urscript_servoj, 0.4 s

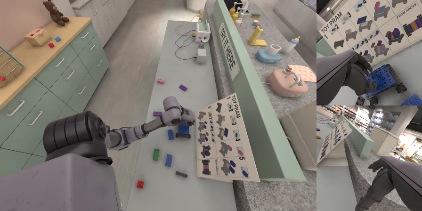R joints -33 81 136 32 -30 52, 411 -302 190, 11 24 -96, 94 30 18, 96, tips 15 -12 123, 26 105 124, 5 106 125, -16 106 122, -40 102 103. L joints 0 14 121 24 -84 -12, 455 281 87, 0 0 -100, -93 37 0, 32, tips 15 -24 124, 23 -71 125, 5 -70 126, -11 -40 66, -27 -38 60. Torso joints 520. Base. Head 68 57. Camera 186 65 770, 20 50 -84, 93 -37 0
servoj([-0.5732, 1.4106, 2.3784, 0.5576, -0.5189, 0.9013]) # right
rq_move(0) # right
set_thumb([0.015, -0.012, 0.123]) # right
set_index([0.026, 0.105, 0.124]) # right
set_middle([0.005, 0.106, 0.125]) # right
set_ring([-0.016, 0.106, 0.122]) # right
set_little([-0.040, 0.102, 0.103]) # right
servoj([-0.0010, 0.2406, 2.1192, 0.4207, -1.4668, -0.2025]) # left
rq_move(170) # left
set_thumb([0.015, -0.024, 0.124]) # left
set_index([0.023, -0.071, 0.125]) # left
set_middle([0.005, -0.070, 0.126]) # left
set_ring([-0.011, -0.040, 0.066]) # left
set_little([-0.027, -0.038, 0.060]) # left
set_torso([0.520])
set_base([0.000, 0.000, 0.0000])
set_head([1.1902, 0.9984])

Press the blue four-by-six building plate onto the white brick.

servoj([-0.0126, 0.2362, 2.1063, 0.4167, -1.4445, -0.2123]) # left
rq_move(167) # left
set_thumb([0.015, -0.023, 0.124]) # left
set_index([0.023, -0.070, 0.125]) # left
set_middle([0.005, -0.071, 0.126]) # left
